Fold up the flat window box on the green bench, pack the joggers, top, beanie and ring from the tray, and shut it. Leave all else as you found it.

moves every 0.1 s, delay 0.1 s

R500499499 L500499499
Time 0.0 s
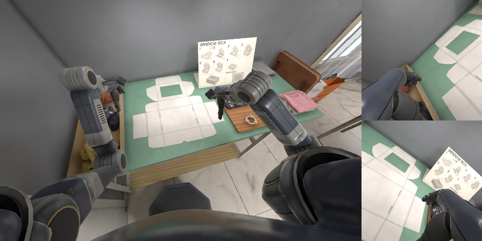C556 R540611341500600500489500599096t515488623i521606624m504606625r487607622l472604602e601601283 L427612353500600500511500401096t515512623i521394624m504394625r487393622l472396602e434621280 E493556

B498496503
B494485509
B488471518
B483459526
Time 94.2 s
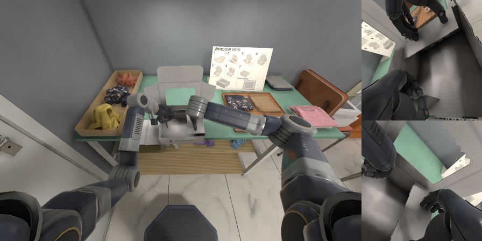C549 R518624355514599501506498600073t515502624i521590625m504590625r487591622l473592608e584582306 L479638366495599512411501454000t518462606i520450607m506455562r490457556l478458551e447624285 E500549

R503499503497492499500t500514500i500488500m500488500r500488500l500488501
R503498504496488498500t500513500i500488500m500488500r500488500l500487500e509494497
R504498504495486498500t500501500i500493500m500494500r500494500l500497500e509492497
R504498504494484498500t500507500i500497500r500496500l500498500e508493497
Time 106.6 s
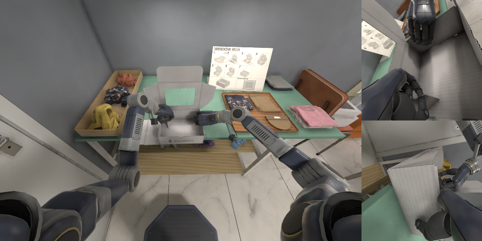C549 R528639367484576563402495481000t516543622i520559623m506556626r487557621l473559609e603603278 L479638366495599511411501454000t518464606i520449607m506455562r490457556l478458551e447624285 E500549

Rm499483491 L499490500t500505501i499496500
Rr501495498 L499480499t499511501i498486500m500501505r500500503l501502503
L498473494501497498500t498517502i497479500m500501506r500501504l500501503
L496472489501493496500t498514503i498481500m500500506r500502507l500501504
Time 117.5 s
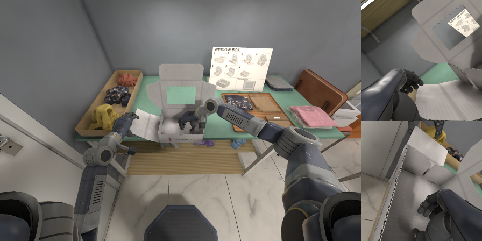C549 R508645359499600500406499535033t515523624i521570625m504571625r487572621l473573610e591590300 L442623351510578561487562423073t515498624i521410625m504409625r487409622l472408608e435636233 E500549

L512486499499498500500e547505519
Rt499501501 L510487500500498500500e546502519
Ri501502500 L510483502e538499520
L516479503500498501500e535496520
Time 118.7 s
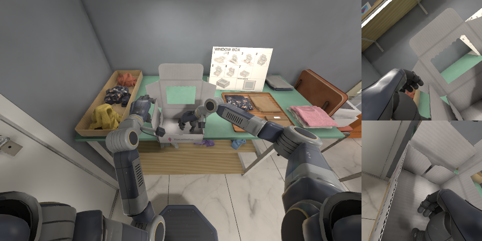C549 R508645358500600500406500535033t515524624i521571625m504571625r487572621l473573610e590589300 L467603353504579561495562421071t515496625i521410625m504409625r487409622l472408608e475632247 E500549

Rt499498500
Rt499498501 Lt501501499
Ri500500501
Rt500501500
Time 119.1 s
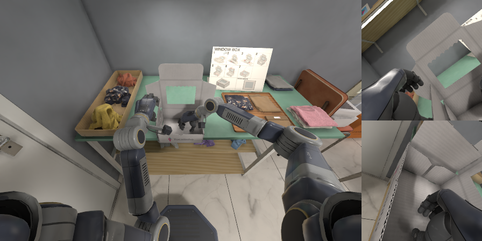C549 R508645358500600500406500535033t514523624i521571625m504571625r487572621l473573610e590589300 L469602353504579562495562421072t515496625i521410625m504409625r487409622l472408608e475631247 E500549

Rt501506499i500497500m500498500
Ri500497499
Rt501505499i500498499 L499501500
Rt501503500
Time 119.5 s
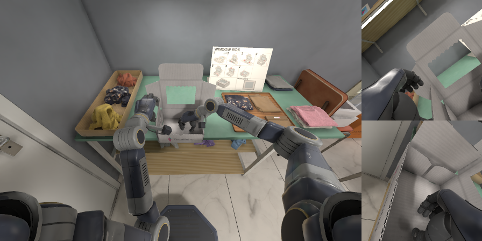C549 R508645358500600500406500535030t515525624i521570625m504569625r487572621l473573610e590589300 L469602353504579562495562421072t515496624i521410625m504409625r487409622l472408608e475631247 E500549

Rt500501500m500501500 Lt500501500
Ri500500501
Rt500500501
Rt500499500i500501500 L503502500500499500500
Ri500502500 L512506501500498500500
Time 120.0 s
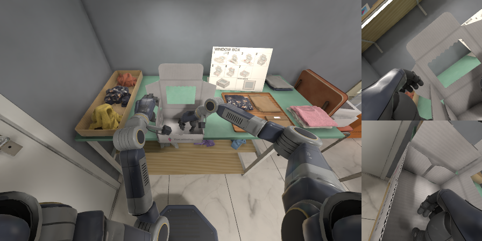C549 R508645358500600500406500535030t515525624i521568625m504570625r487572621l473573610e590589300 L470602353504579562495562421072t515497624i521410625m504409625r487409622l472408608e475631247 E500549

L518511501499497500500
L519515501496497500500t501500501
Rt500503500i500500501 L516517501494498500500e513494495
Rt500504500m500499500 L512517501492498501500
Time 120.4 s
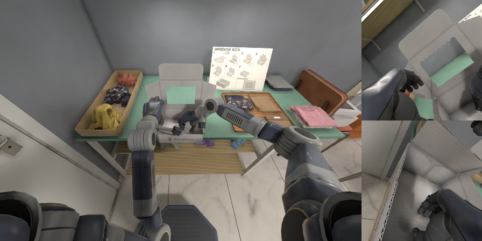C549 R508645358500600500406500535030t515524624i521568625m504570625r487572621l473573610e590589300 L477608354501582558498558418072t514496625i521410625m504409625r487409622l472408608e478630243 E500549

L508515501491497501500
Rt500503500 L505511502491497502500t502503500
Rt500501500i500501500m500501500 L503509502491497502500
L503509501491497502500t501504499
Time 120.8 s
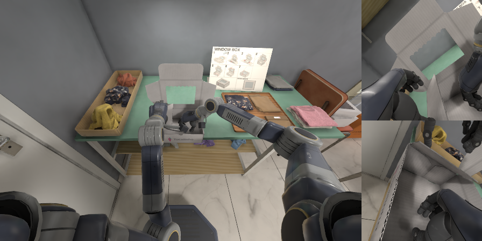C549 R508645358499600500406499535029t515525624i521568625m504569625r487572621l473573610e590589300 L480614354497589546500546411071t515495625i521410625m504409625r487409622l472408608e485626245 E500549

L503509501492497502500
Rt500500501i500501500 L502508501492498502500
L501508501491498502500
Rt500499500i500502500 L500508501491497501500
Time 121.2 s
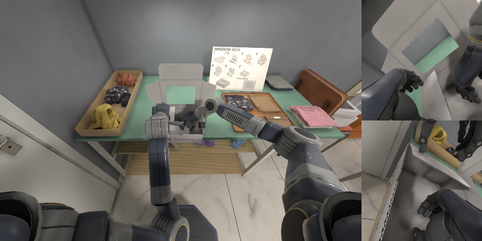C549 R508645358500600500406500535029t515525624i521569625m504570625r487572621l473573610e590589300 L481618354492594534502534406072t515497624i521410625m504409625r487409622l472408608e491622249 E500549

L500508501491497501500
L500508501491497502500
L500508501492497502500t501502500
Rt500503500i500500501 L500507501492498501500
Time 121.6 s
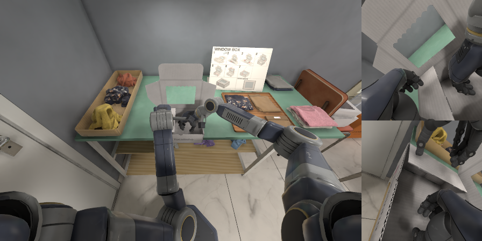C549 R508645358500600500406500535030t515525624i521569625m504570625r487572621l473573610e590589300 L481621354489597520506521402073t515497624i521410625m504409625r487409622l472408608e496617253 E500549

Rt500505500i500498500m500499500 L500506502491498501500
L499506502491498501500
Rt500503500i500499500 L499505502491499501500
Rt500501500i500501500 L499505501492499501500e508488511
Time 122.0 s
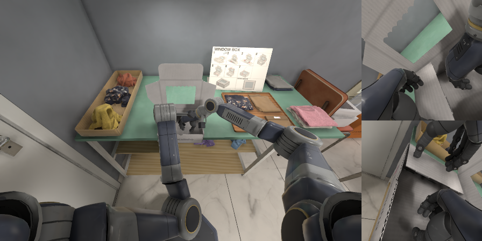C549 R508645358500600500406500535028t515526624i521568625m505569625r487572621l473573610e590589300 L481624354487599506508507401074t516498624i521410625m504409625r487409622l472408608e499612259 E500549

Rm500501500 L499504501494499501500
Rt500499500 L499502500497500500500t500499500
L499500500
L499500500
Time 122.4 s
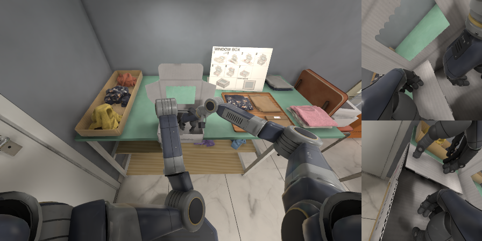C549 R508645358500600500406500535029t515525624i521568624m504570625r487572621l473573610e590589300 L481625354486599500509502400074t516498624i521410625m504409625r487409622l472408608e501610261 E500549

hold
Rt500501500 L499500501500501500500t499492500i500507500m500507500r500506500l500506501
L498500502499505501500t499487500i500513500m500512500r500512500l500512501
Rt500502500 L496499503497509501500t500487500i500512500m500512500r500512500l500512500
Ri500500501 L495499504496512501500t500497500i500502500m500501500r500506500l500504500
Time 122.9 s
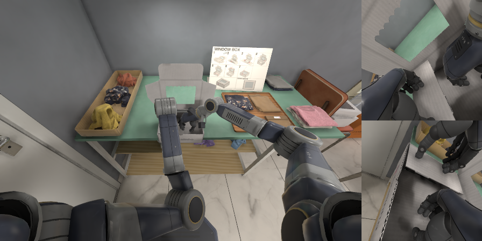C549 R508645358500600500406500535029t515525623i521568624m504570625r487572621l473573610e590589300 L480624355485599500504500400056t515489624i521418625m504418625r487418622l473418609e501609263 E500549

L494498505495515502500t501482498i500509499m500504499r500504500l500502500
L495498505494517502500t502468492i499517497m500509498
Rt500501500i500501500 L495499506495517502500t503462488i499522496m500513498
Ri500502500 L496499506497517503500t499512502i500495501m500500501
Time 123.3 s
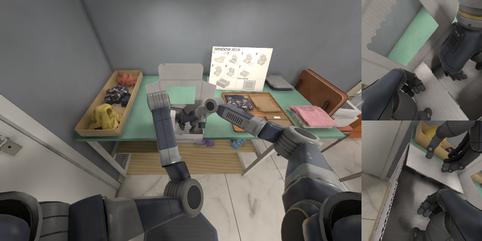C549 R508645358500600500406500535029t515525624i521567625m504570625r487572621l473573610e590589300 L478623357482598496481492402017t516463620i521434623m504427624r488424622l472422609e499606271 E500549

Rt500500501 L496500505499518503500i501485503
L496500504500518503500i501482503e496497510
L496501504500518503500i501489501
Rt500499500 L497500504500518503500
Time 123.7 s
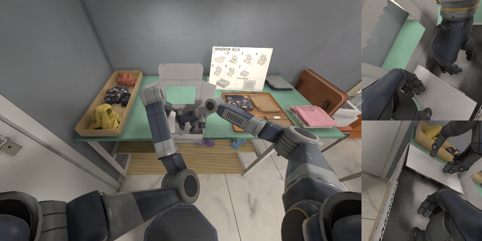C549 R508645358500600500406500535029t515525624i521569625m504570625r487572621l473573610e590589300 L477623359476597500456489411041t515480624i521423626m504425625r488424622l472422609e498606275 E500549

L496500504501518503500
L496500503501518503500i500499500
Ri500502501 L496500502501517503500i500501500
Rt500501500i500501500 L497500502503517503500i500502500
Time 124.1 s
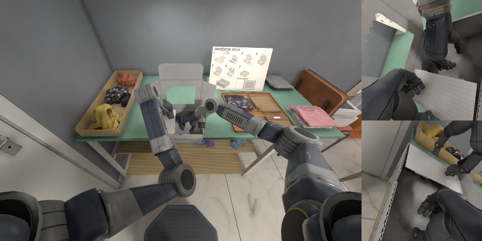C549 R508645358500600500406500535029t515525624i521568625m504570625r487572621l473573610e590589300 L476623361473596508434487426045t515482624i521419626m504425625r488424622l472422609e494606279 E500549

L496501502505517503500i500503500e495502503
L496501501505517503500i500504500
Rt500502500 L497501501505517502500
Rt500504500i500499500m500499500 L497501502505518502500i500503500
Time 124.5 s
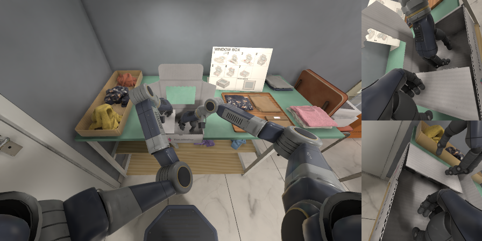C549 R508645358500600500406500535029t515525623i521569624m504570625r487572621l473573610e590589300 L474623363472594522417489445043t515482624i521422626m504425625r488424622l472422609e492608280 E500549

Ri500498500 L497500503505518502500i500503500
L497501502505517502500
Rt500503500i500499500 L497501502506516501500
Rt500501500 L496501502507516499500
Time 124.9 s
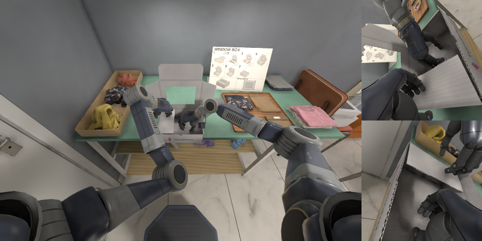C549 R508645358500600500406500535028t515526624i521569625m505569625r487572621l473573610e590589300 L474623364477590536406490467042t515482624i521425626m504425625r488424622l472422609e488610282 E500549

Ri500501500m500501500 L497501502508517498500e494502504
Rt500500501 L497502502508517498500i499500500
Ri500501501 L498502502507516498500
Rt500499501 L498502502507515498500i500499500
